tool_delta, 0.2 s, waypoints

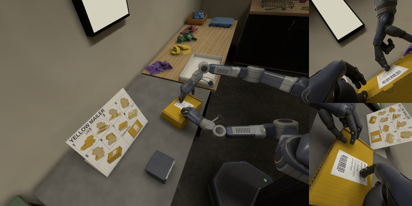R 171 739 737, -4 99 14, -85 5 -53, 96, tips 15 -12 123, 24 104 125, 12 100 125, -10 40 66, -22 39 59. L 134 738 590, -57 61 55, 44 79 -42, 11, tips 15 -35 123, 23 -61 125, 6 -61 125, -10 -40 66, -21 -39 60. Base. Camera 834, -6 72 69, 100 8 0

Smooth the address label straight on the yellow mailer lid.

R496500507503500501500t500499500i499501499m495502501l500500500 L501505504499500500523t500523503m500501500r500500499l500500500 B500500500
